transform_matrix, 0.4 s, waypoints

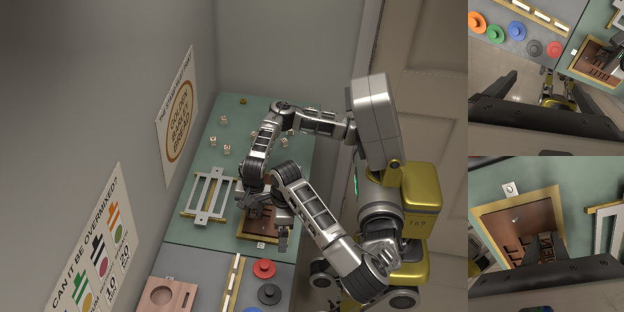R 413 19 38, 0 0 -100, 99 -11 0, 26. L 325 229 242, 0 0 -100, 7 -100 0, 110. Base. Camera 345 1084 1382, 8 -70 -71, -99 -10 -2
right matrix: 0.114 0.993 -0.004 0.413 0.993 -0.114 0.001 0.019 0.001 -0.004 -1.000 0.038; gripper: 0.026
left matrix: 0.998 0.067 -0.001 0.325 0.067 -0.998 0.002 0.229 -0.001 -0.002 -1.000 0.242; gripper: 0.110
base: 0.000 0.000 0.000

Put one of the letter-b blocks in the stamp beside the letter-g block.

right matrix: 0.114 0.994 -0.003 0.413 0.994 -0.114 0.001 0.018 0.001 -0.004 -1.000 0.059
base: 0.000 0.000 -0.001
